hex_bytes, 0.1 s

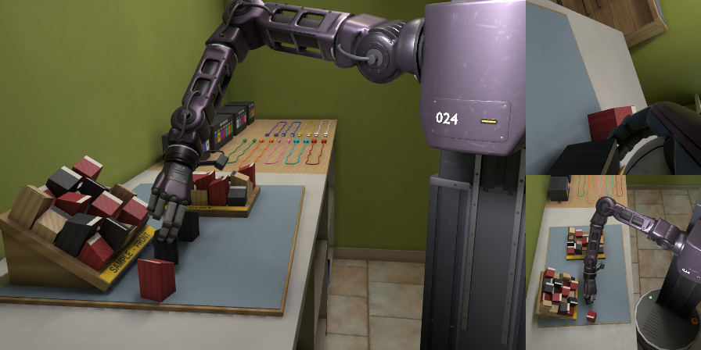R -175 311 815, -37 93 -7, 16 -1 -99, 35, tips 13 16 105, 20 63 105, 5 63 105, -8 34 53, -18 33 48. Base. Camera 393, -1 25 97, 100 2 0

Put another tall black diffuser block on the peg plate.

7F778778C800800800C1F8028177FE7F47E57FF7F77E07FF8008008008018007ED800800800
